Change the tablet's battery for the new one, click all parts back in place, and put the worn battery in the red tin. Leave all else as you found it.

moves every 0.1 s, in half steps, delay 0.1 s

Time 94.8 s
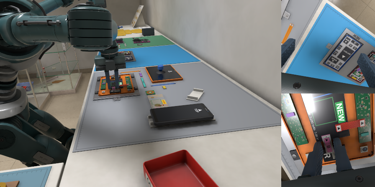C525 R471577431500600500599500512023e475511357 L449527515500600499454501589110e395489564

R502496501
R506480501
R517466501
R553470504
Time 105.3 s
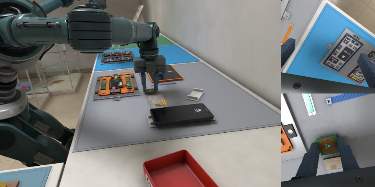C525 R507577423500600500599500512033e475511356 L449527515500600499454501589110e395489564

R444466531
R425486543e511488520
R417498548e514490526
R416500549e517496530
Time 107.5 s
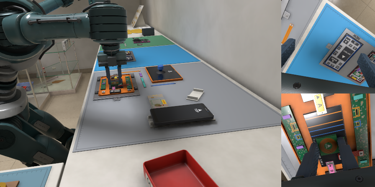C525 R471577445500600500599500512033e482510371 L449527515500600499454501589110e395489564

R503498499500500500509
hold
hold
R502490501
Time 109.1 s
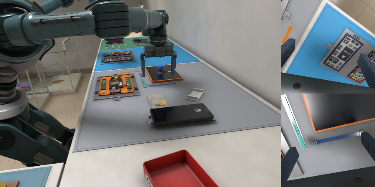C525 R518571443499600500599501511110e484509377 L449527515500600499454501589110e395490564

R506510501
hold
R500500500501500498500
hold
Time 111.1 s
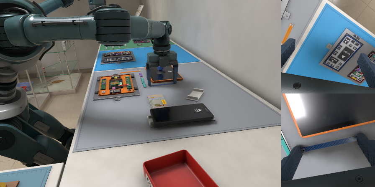C525 R521580442501600500599499511097e484513377 L449527515500600499454501589110e395490564

hold
R500506500499500502513
hold
hold
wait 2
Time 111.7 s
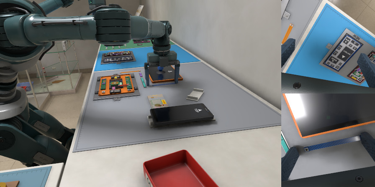C525 R521580442501600500599499511110e484513377 L449527515500600499454501589110e395490564

hold
R499488497
R498472499
R498456504e498474499
R499454506500498500500e499472502
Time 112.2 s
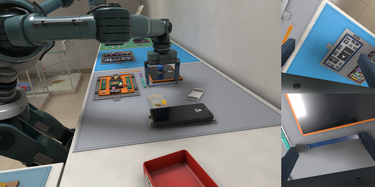C525 R520577442500600500599500511110e484512377 L449527515500600499454501589110e395490564

R499478506e502492505
R499510506e503506508
hold
R499506502
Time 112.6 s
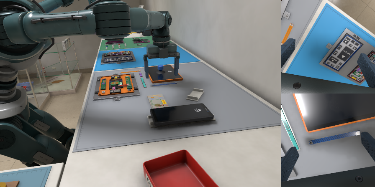C525 R520572443500600500599500512110e484509378 L449527515500600499454501589110e395489564

hold
R500500500
R503502499
R509510495
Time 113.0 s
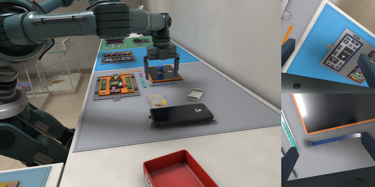C525 R520573443500600500599500512110e484509378 L449527515500600499454501589110e395489564

R516520494
R513526495500502500500
R508524497
R505518498
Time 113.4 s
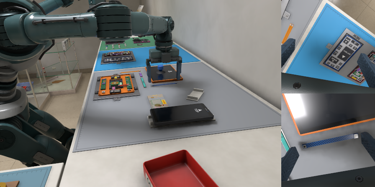C525 R523577442500600500599500512110e485511378 L449527515500600499454501589110e395489564

R503514499
R500508500
R500504500
hold
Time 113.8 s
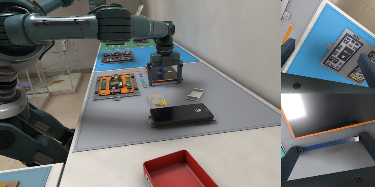C525 R523580442500600500599500511110e485512379 L449527515500600499454501589110e395489564

R500502500500500500487
hold
hold
hold
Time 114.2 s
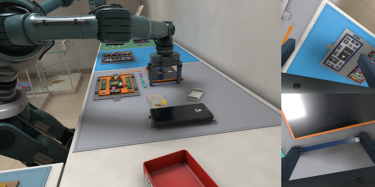C525 R523580442500600500599500511106e485512379 L449527515500600499454501589110e395489564

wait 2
R500484500
R496466500
R472454505
R443454509
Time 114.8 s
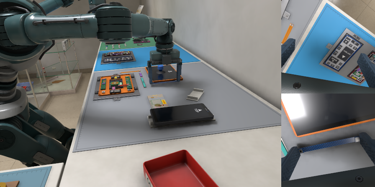C525 R523577442500600500599500511105e485511378 L449527515500600499454501589110e395489564

R417470513
R400490516
R393500517
R393502517e498492495
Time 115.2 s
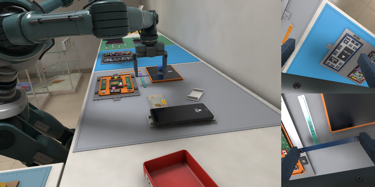C525 R509570445501600500599499511105e483508374 L449527515500600499454501589110e395489564

R391502516
R393502517
R407508517
R423516513499500502500
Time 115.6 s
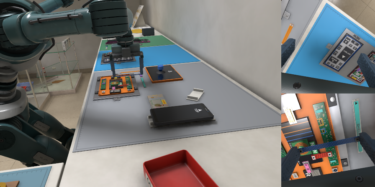C525 R483570449501600500599499511105e483507375 L449527515500600499454501589110e395489564

R453524507
R481528502
R496524500
R500516500
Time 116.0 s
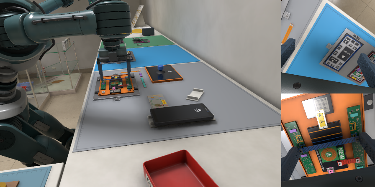C525 R471575451500600500599500511105e485509378 L449527515500600499454501589110e395489564

R500512500
R500512500
hold
hold
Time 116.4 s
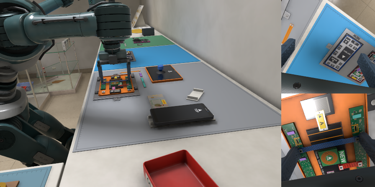C525 R471577451500600500599500511105e485510378 L449527515500600499454501589110e395489564

R500504500
R500500500
R499498502
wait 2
R501498503500500500510
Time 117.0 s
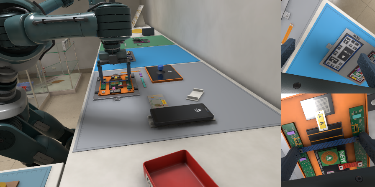C525 R471577451500600500599500511105e485510378 L449527515500600499454501589110e395490564

hold
hold
hold
R500496500
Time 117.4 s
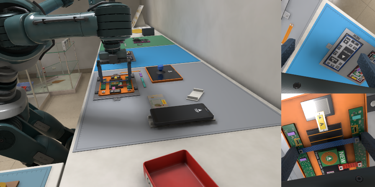C525 R471577452500600500599500511110e485510379 L449527515500600499454501589110e395489564

R499482502
R502468510
R513470539e507478538
R524480568
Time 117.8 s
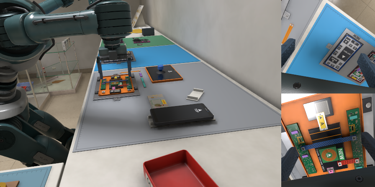C525 R472572454500600500599500511110e485509379 L449527515500600499454501589110e395489564

R529490586
R528496592
R527500594
R528502592
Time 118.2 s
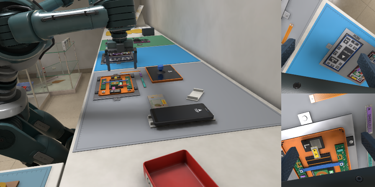C525 R479570472500600499599500511110e487506396 L449527515500600499454501589110e395489564

R527502585
R523504570
R516512547
R509518524
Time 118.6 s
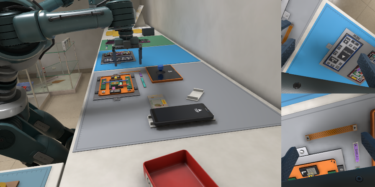C525 R484571489500600499599500511110e486508414 L449527515500600499454501589110e395489564

R505512509
R501504503
hold
hold
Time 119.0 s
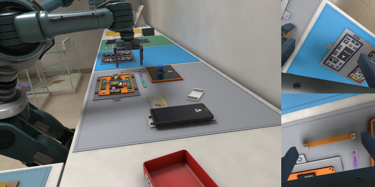C525 R485573491500600500599500511110e485509417 L449527515500600499454501589110e395489564

R502512495
R502524492
R502528492
R500524496
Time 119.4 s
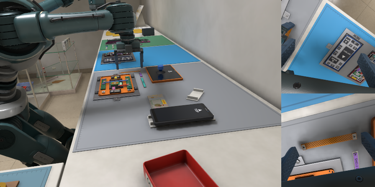C525 R485577490500600500599500511110e485511416 L449527515500600499454501589110e395489564

R500516500
R500510500
R500508500
hold
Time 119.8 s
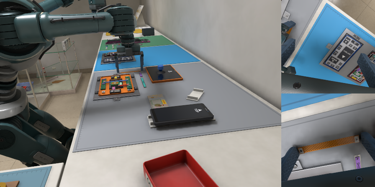C525 R485580490500600500599500511110e485513416 L449527515500600499454501589110e395489564

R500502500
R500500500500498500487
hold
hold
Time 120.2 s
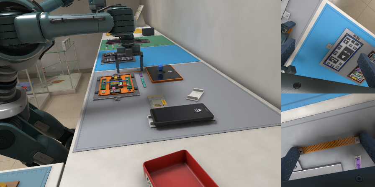C525 R485580490500600500599500512106e485513416 L449527515500600499454501589110e395489564

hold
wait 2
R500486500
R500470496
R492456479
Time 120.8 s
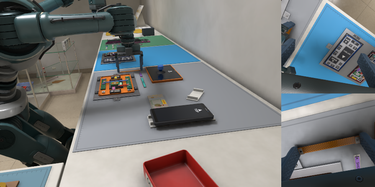C525 R485578490500600500599500512105e485513416 L449527515500600499454501589110e395489564

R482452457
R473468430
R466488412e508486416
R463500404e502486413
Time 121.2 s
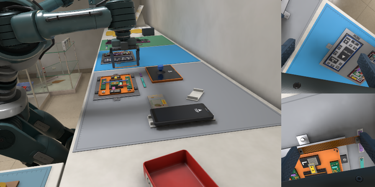C525 R480570478501600500599499512106e487508406 L449527515500600499454501589110e395489564

R462502406e498494413
R466510416
R475520434
R484526462
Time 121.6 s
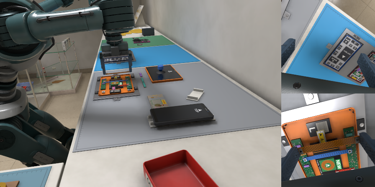C525 R472572459500600501599499512105e486507387 L449527515500600499454501589110e395489564

R493526486
R499520497
R502514501500502500500
R500514500
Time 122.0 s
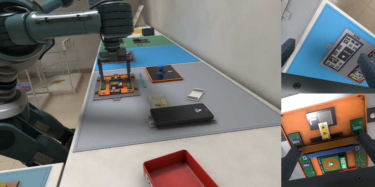C525 R471576456500600500599500512105e486509383 L449527515500600499454501589110e395489564

R500512500
R502510501
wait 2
R500504500
R500498500
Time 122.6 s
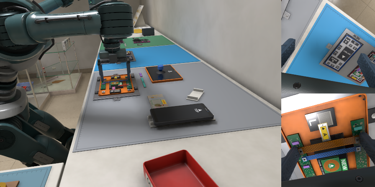C525 R471577456500600500599500511105e486510384 L449527515500600499454501589110e395489564

hold
hold
R502498501500500500510
hold
